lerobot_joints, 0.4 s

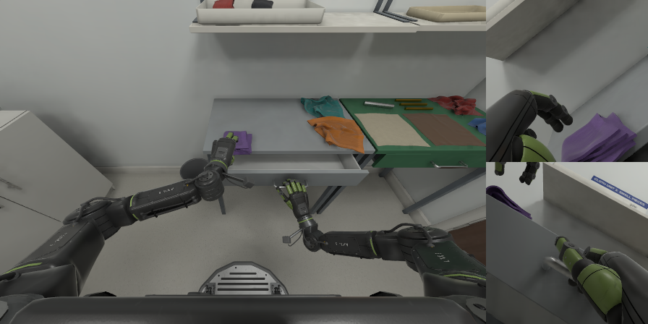R joints 36 43 -105 80 -88 -77 151, 469 -183 650, 87 28 -41, 39 12 91, 0, tips 64 96 80, 23 81 105, 4 84 111, -13 79 105, -32 68 91. L joints 45 31 -72 116 -23 -68 76, 534 38 832, 66 -11 -74, -73 13 -67, 65, tips 15 -7 124, 24 -87 125, 7 -87 125, -10 -40 66, -21 -39 59. Torso joints 317. Base. Head 0 50. Camera 101 -1 1281, 64 0 -77, 0 -100 0
{"right_j1.pos": 36.1, "right_j2.pos": 42.6, "right_j3.pos": -105.0, "right_j4.pos": 79.8, "right_j5.pos": -88.5, "right_j6.pos": -76.5, "right_j7.pos": 151.0, "right_grip.pos": 0, "right_thumb_x.pos": 64.5, "right_thumb_y.pos": 95.9, "right_thumb_z.pos": 80.1, "right_index_x.pos": 23.2, "right_index_y.pos": 80.9, "right_index_z.pos": 104.9, "right_middle_x.pos": 4.5, "right_middle_y.pos": 84.2, "right_middle_z.pos": 110.9, "right_ring_x.pos": -12.9, "right_ring_y.pos": 78.7, "right_ring_z.pos": 105.5, "right_little_x.pos": -32.4, "right_little_y.pos": 68.5, "right_little_z.pos": 90.8, "left_j1.pos": 44.5, "left_j2.pos": 31.1, "left_j3.pos": -72.0, "left_j4.pos": 115.9, "left_j5.pos": -22.6, "left_j6.pos": -68.4, "left_j7.pos": 76.2, "left_grip.pos": 67, "left_thumb_x.pos": 14.7, "left_thumb_y.pos": -6.9, "left_thumb_z.pos": 123.9, "left_index_x.pos": 23.7, "left_index_y.pos": -86.7, "left_index_z.pos": 124.9, "left_middle_x.pos": 6.8, "left_middle_y.pos": -86.6, "left_middle_z.pos": 125.1, "left_ring_x.pos": -9.9, "left_ring_y.pos": -40.3, "left_ring_z.pos": 65.7, "left_little_x.pos": -21.1, "left_little_y.pos": -39.4, "left_little_z.pos": 59.2, "t1.pos": 316.5, "forward.pos": 0.0, "left.pos": 0.0, "turn_left.pos": 0.0, "pan.pos": 0.0, "tilt.pos": 49.9}

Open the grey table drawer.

{"right_j1.pos": 33.1, "right_j2.pos": 44.2, "right_j3.pos": -105.6, "right_j4.pos": 83.1, "right_j5.pos": -90.6, "right_j6.pos": -80.0, "right_j7.pos": 148.7, "right_grip.pos": 0, "right_thumb_x.pos": 64.1, "right_thumb_y.pos": 96.2, "right_thumb_z.pos": 79.6, "right_index_x.pos": 22.4, "right_index_y.pos": 75.9, "right_index_z.pos": 101.9, "right_middle_x.pos": 4.4, "right_middle_y.pos": 84.0, "right_middle_z.pos": 110.9, "right_ring_x.pos": -12.9, "right_ring_y.pos": 78.6, "right_ring_z.pos": 105.4, "right_little_x.pos": -31.5, "right_little_y.pos": 68.5, "right_little_z.pos": 90.8, "left_j1.pos": 44.5, "left_j2.pos": 31.1, "left_j3.pos": -72.0, "left_j4.pos": 115.9, "left_j5.pos": -22.6, "left_j6.pos": -68.4, "left_j7.pos": 76.1, "left_grip.pos": 68, "left_thumb_x.pos": 14.7, "left_thumb_y.pos": -7.2, "left_thumb_z.pos": 123.9, "left_index_x.pos": 23.7, "left_index_y.pos": -86.6, "left_index_z.pos": 124.9, "left_middle_x.pos": 6.8, "left_middle_y.pos": -86.0, "left_middle_z.pos": 125.1, "left_ring_x.pos": -10.0, "left_ring_y.pos": -40.4, "left_ring_z.pos": 65.9, "left_little_x.pos": -21.5, "left_little_y.pos": -39.5, "left_little_z.pos": 58.3, "t1.pos": 316.5, "forward.pos": 0.0, "left.pos": 0.0, "turn_left.pos": 0.0, "pan.pos": 0.0, "tilt.pos": 49.8}
